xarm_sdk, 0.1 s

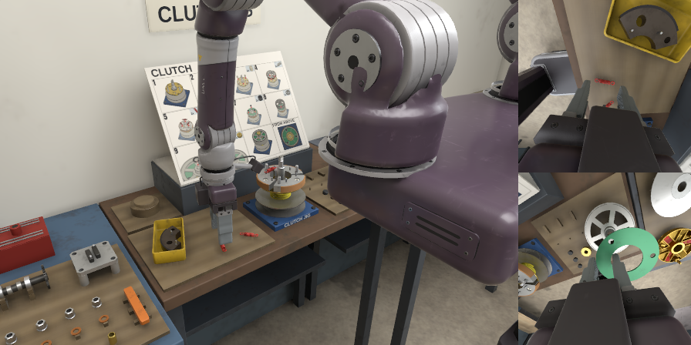R 452 -263 152, 0 0 -100, -22 -97 0, 29. L 413 208 54, -1 0 -100, 96 -27 -1, 52. Base. Camera -197 532 532, 74 -51 -44, -57 -82 -1
right.set_servo_cartesian([451.7, -263.5, 151.8, -180.0, 0.2, -13.0])
right.set_gripper_position(265)
left.set_servo_cartesian([413.5, 208.1, 53.8, -179.6, -0.1, 74.5])
left.set_gripper_position(470)
base.move(0.0, 0.0, 0.0)

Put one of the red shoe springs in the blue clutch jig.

right.set_servo_cartesian([451.7, -263.6, 152.2, -180.1, 0.2, -13.0])
right.set_gripper_position(0)
left.set_servo_cartesian([413.1, 208.6, 49.0, -179.6, -0.1, 74.4])
base.move(0.1, 0.0, 0.0)
